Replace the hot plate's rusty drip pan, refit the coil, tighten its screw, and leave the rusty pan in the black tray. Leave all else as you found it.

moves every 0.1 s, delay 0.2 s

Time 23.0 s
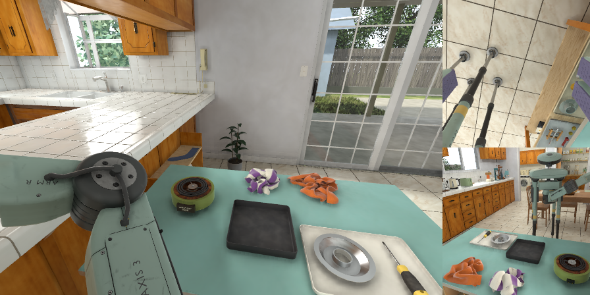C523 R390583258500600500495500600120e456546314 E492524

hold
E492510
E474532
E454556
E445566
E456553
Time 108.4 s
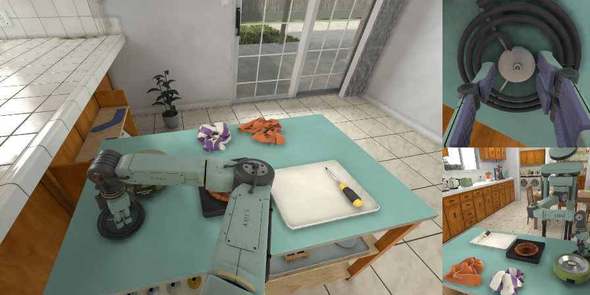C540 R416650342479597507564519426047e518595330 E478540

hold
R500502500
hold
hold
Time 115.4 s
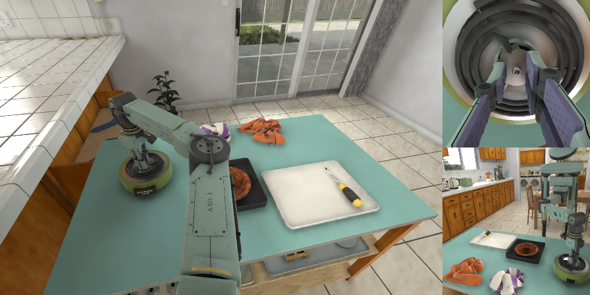C540 R423636394500600500468500405021e492581336 E478540

R500520500
R500503501
hold
hold
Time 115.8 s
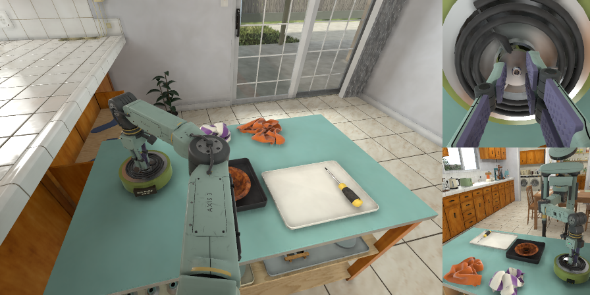C540 R423636394500600500468500405021e492581336 E478540

hold
hold
hold
R502490499
R506478499501499500539
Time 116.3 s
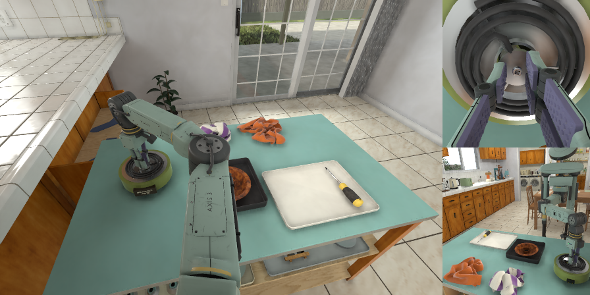C540 R423636394500600500468500405021e492580335 E478540

R522474498506493501500
R540481496510487502500
R556488495511483500500
R562493494509482497500
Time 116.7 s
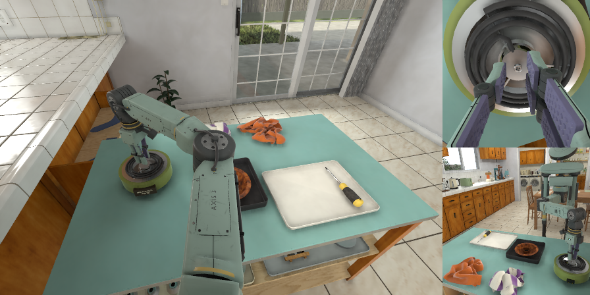C540 R430629393499600506475506403029e506576334 E478540

R567496493508481493500
R567497492507481491500
R565498493506481491500
R565498493506482491500
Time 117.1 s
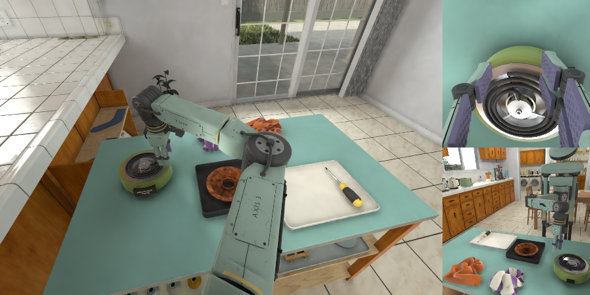C540 R456626390502598520502520402060e532574326 E478540

R565498493506482490500
R565498493506482490500e546498463
R566498493506481490500
R564498494506482491500
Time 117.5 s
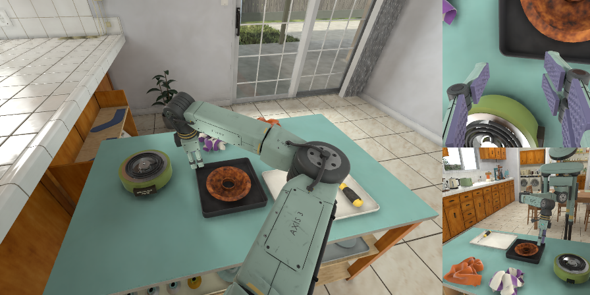C540 R483625386508595531531527409060e553572311 E478540

R566498493507482491500
R564498493506482491500
R564499493503482491500
R565500493500481492500
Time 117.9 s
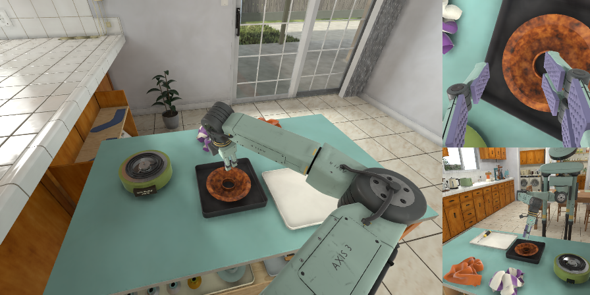C540 R511624383510590543558530424060e570572290 E478540

R565501492498481493500
R566501492496482494500
R566502492495482494500
R565502492494481493500
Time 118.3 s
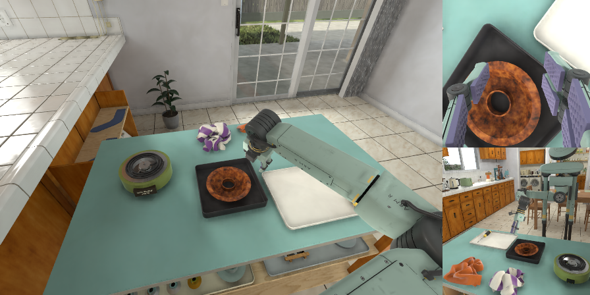C540 R542624379507589544581521445060e578573272 E478540

R565503492494481493500
R563502492495482494500
R564502492495482493500
R563502492495482493500
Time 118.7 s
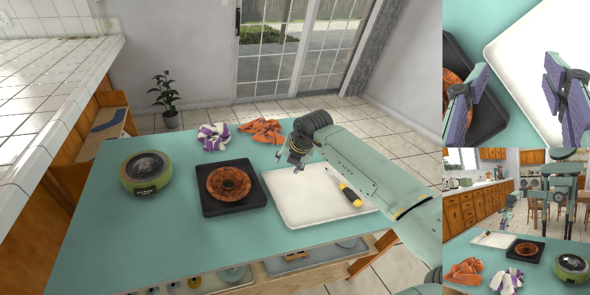C540 R566625376504592539593511465060e581573263 E478540

R565503492495481493500
R566503492495481493500
R564506492496481495500
R560511493498482498500
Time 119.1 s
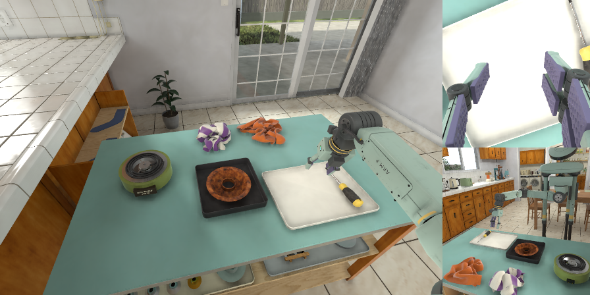C540 R593626373503594533600500491060e581574263 E478540

R552514494499484500500
R541513496500487501500
R522508498500492501500
R507503500
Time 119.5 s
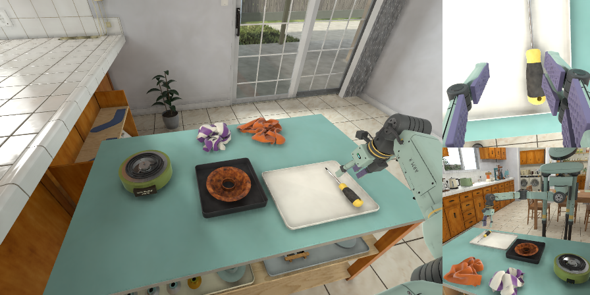C540 R617630369496595530599499516060e579579271 E478540

hold
hold
R501512497
R503524493
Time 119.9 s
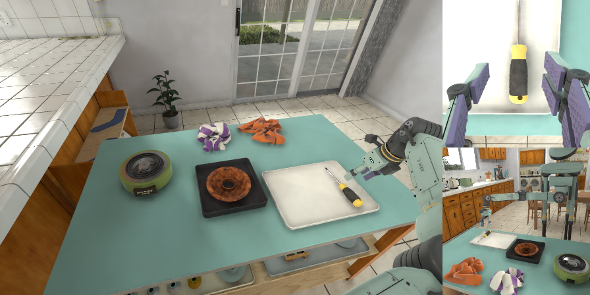C540 R621632369494595530598500520060e578579273 E478540

R504533489
R504533490
R504530492
R502522496
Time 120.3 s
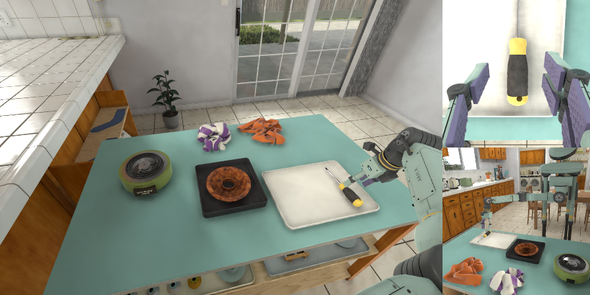C540 R622642366494595530598500520060e579585269 E478540

R501517498
R500514499
R500509500
hold
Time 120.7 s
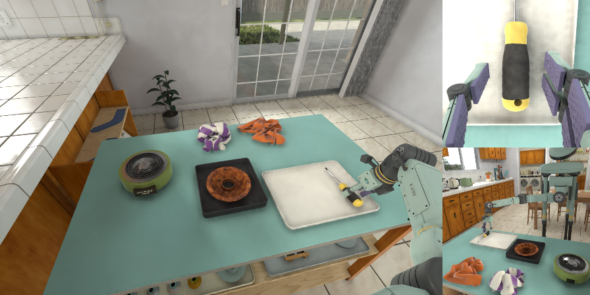C540 R623651364494595530598500520060e579589269 E478540

hold
R500499500500500500460
R500500500500500500460
R500500500500500500460
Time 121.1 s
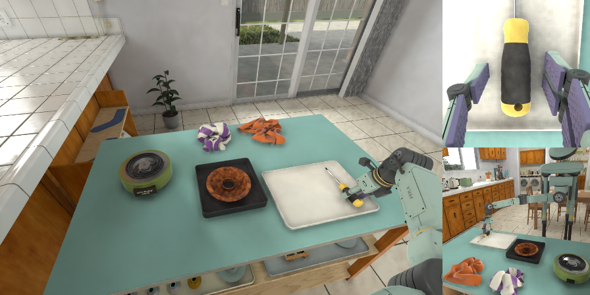C540 R623653364494595530598500520060e579590269 E478540

R500500500500500500460
R500500500500500500460
R500500500500500500460
hold
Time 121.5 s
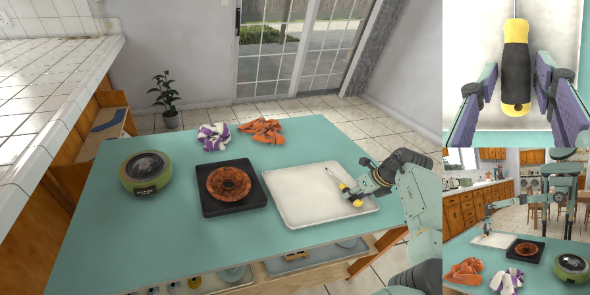C540 R623653364494595530598500520033e579590269 E478540

hold
hold
hold
R500485500
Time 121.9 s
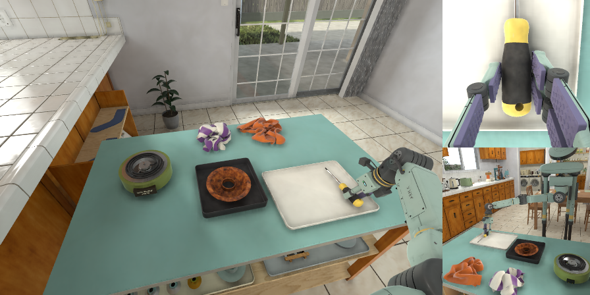C540 R623653364494595530598500520032e579590269 E478540

R499470500
R493459501500499499500
R485458502499497498500
R470461504498493495500
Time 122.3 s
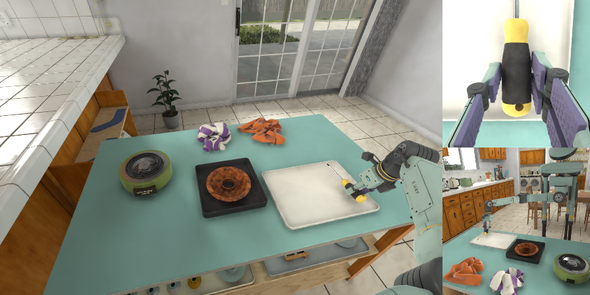C540 R622642364495595530598499520032e580584267 E478540

R455465505497490493500
R445472506495487492500
R442480507494486492500e498482502
R439486508494486492500e497486509
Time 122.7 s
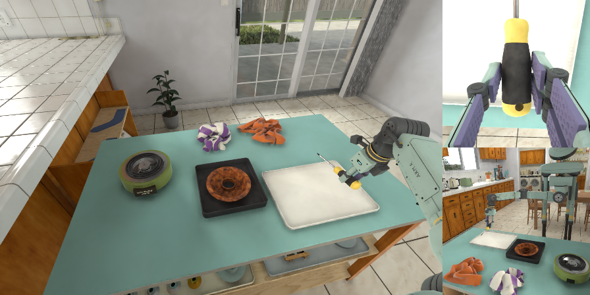C540 R605627366501597525594491533032e581574264 E478540

R438487508494486492500e495485514
R439487508494485492500e492480520
R438488507493485492500e490480523
R438487508493486492500
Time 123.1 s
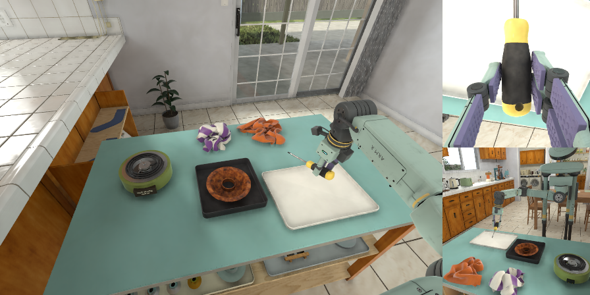C540 R579621370509598518583483553032e579567269 E478540

R438487508494486492500
R440488507493486493500
R439488507492485493500
R438488508491486493500
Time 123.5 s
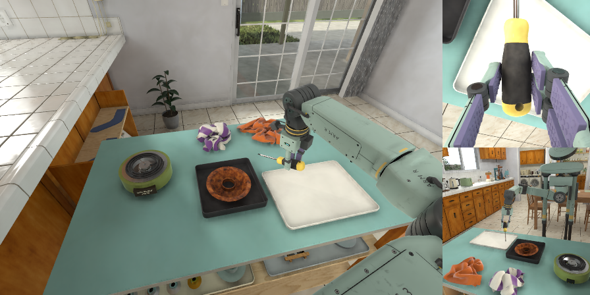C540 R550616373519598510566480573032e573559281 E478540

R439488508491486494500
R439488508492486494500
R438488507492486494500
R438489507492486494500
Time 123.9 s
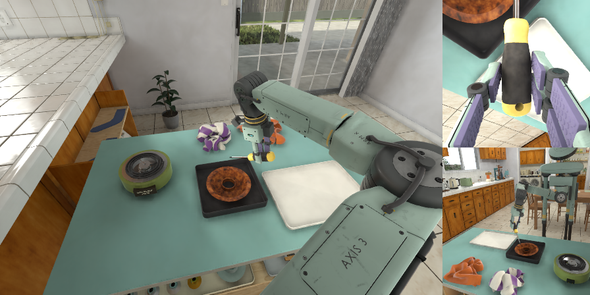C540 R527611376526597503550484585032e560552298 E478540

R439492508491486494500
R442503508491486494500
R443514507491487495500
R452521506493490496500
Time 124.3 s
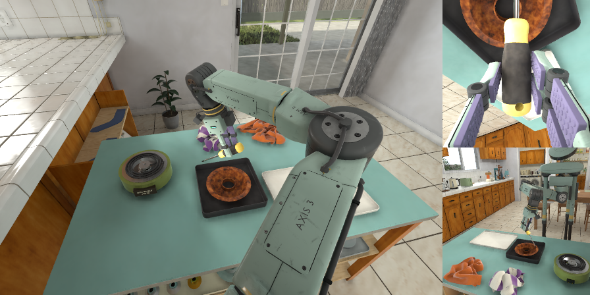C540 R499610380536593495527494596032e541550315 E478540

R461521505495493498500
R470518504498496499500e474508514
R475514504e478500509
R477511504e480499507
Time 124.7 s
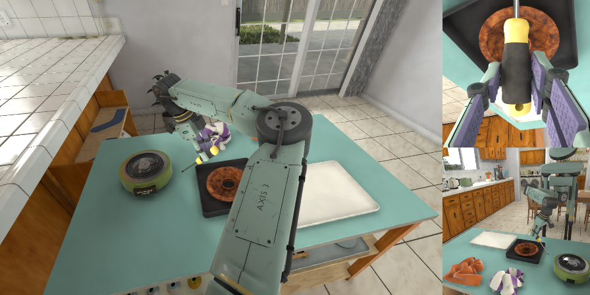C540 R484617382540591492519500598032e525555325 E478540

R477508504
R478498504501500503500
R479487504501500506500
R480481504502500510500
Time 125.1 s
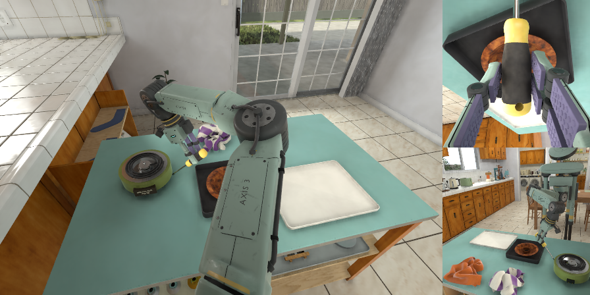C540 R474620384539592493519500598032e518555328 E478540

R479481504503500515500
R479483504504500519500
R480485504504500521500
R479486504504500523500
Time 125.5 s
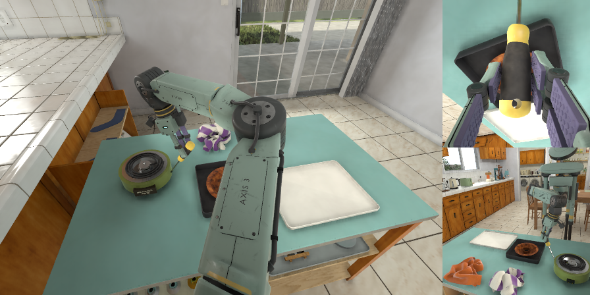C540 R466612386521598497518500598032e520554327 E478540

R479488503504500525500
R483491502503500522500
R490492502502498517500
R495487501502489509500
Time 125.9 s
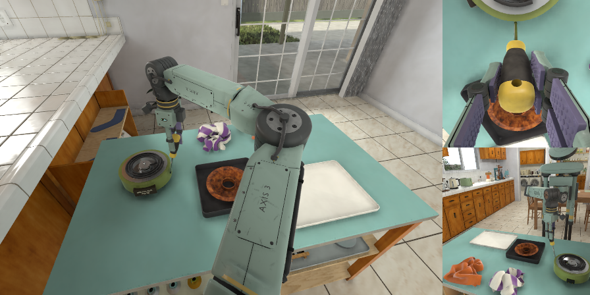C540 R458607387490599503519499598031e530557324 E478540

R499478500503477502500
R500469499505464496500
R497467501506456493500
R483475503505452493500
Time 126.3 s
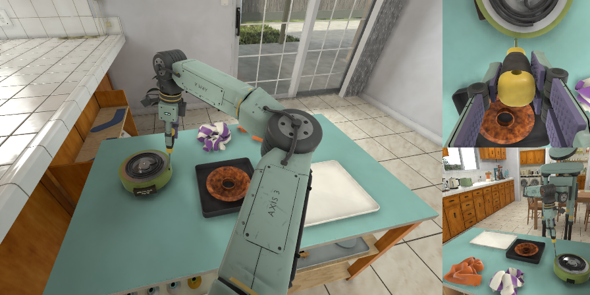C540 R457599387484599503488495599031e530556324 E478540

R469488506504451494500
R459497508504451494500
R456500508504451495500
R455501508503451495500
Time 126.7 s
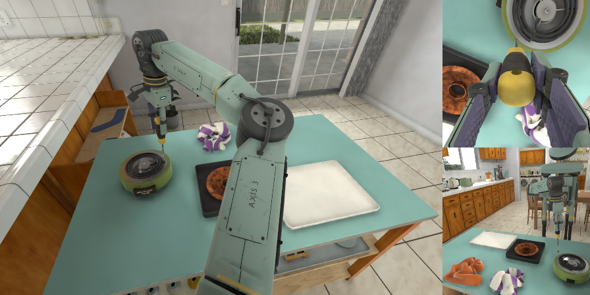C540 R445592389492600500425494566031e513554329 E478540

R456503508502451495500
R462503507502459496500
R471502505502469498500
R484501503501482499500
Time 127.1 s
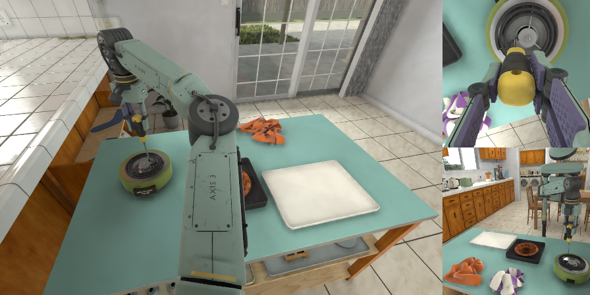C540 R426593393499600499400499499031e491555332 E478540

hold
hold
R500499500500500500500
hold
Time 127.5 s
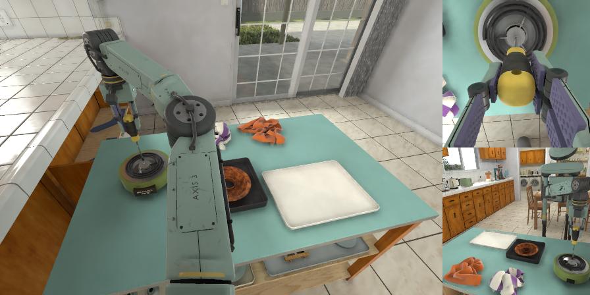C540 R423593393500600500401500489031e485555331 E478540

hold
R500503500
R500507500
R500508501
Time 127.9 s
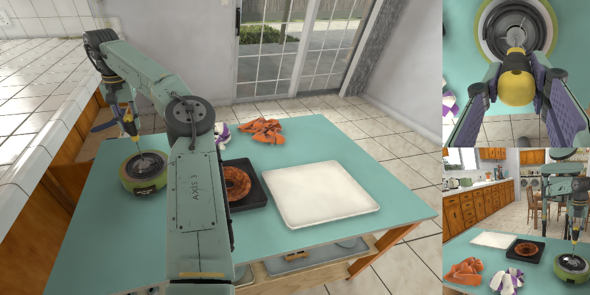C540 R423594393500600500401500488031e485555331 E478540

R500507501
R500506500
R500506500501504500500
R501504500501523500500
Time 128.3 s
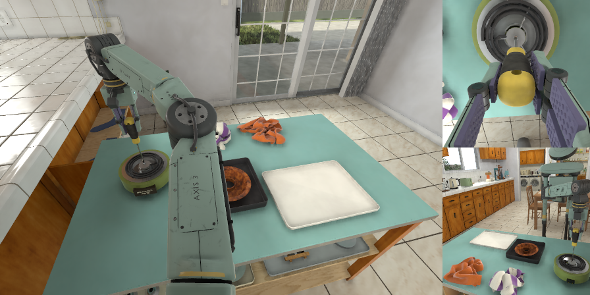C540 R423597394500600500401500489031e485557332 E478540

R501504501500545500500
R501504501500557500500
R501504500500559500500
R501504500500560500500
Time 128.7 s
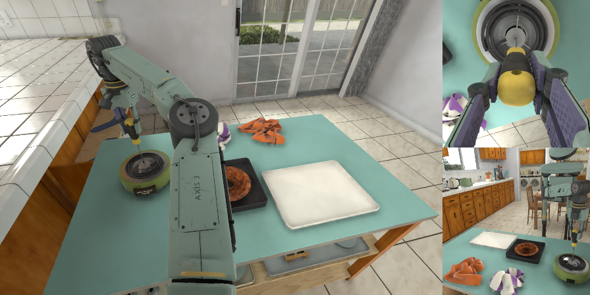C540 R423597394500600500409500541031e486556332 E478540

R501504500500558500500
R500504500500559500500
R500504500500559500500
R500504499500559500500
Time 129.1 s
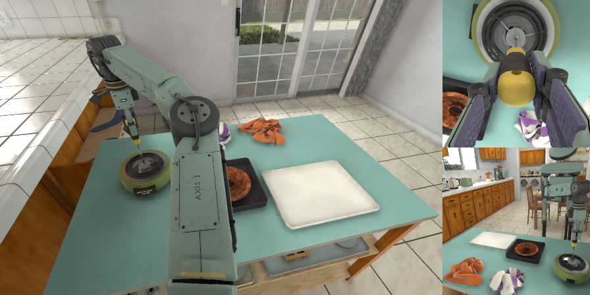C540 R424597394500600500471499596031e487555332 E478540

R500504499500560500500
R500504499500559500500
R500504500500559500500
R499504500500560500500
